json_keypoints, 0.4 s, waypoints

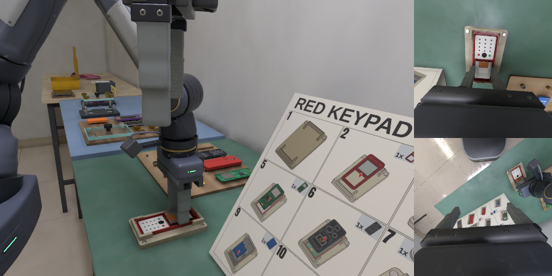R 443 -43 287, 0 0 -100, 0 100 0, 110. L 434 164 30, 0 0 -100, -47 88 0, 36. Base. Camera 481 -317 336, 1 95 -31, 100 0 3
{"right": {"points": [443.7, -43.3, 407.1, 443.4, -108.4, 287.1, 443.4, 21.6, 287.0]}, "left": {"points": [434.5, 163.7, 149.9, 421.0, 188.6, 29.9, 447.4, 138.8, 29.8]}, "base": [0.0, 0.0, 0.000]}

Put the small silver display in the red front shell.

{"right": {"points": [443.6, -43.5, 407.1, 443.3, -108.5, 287.1, 443.3, 21.5, 287.1]}, "left": {"points": [433.6, 163.7, 149.6, 419.9, 190.8, 29.6, 448.6, 136.6, 29.7]}, "base": [0.0, -0.1, 0.000]}
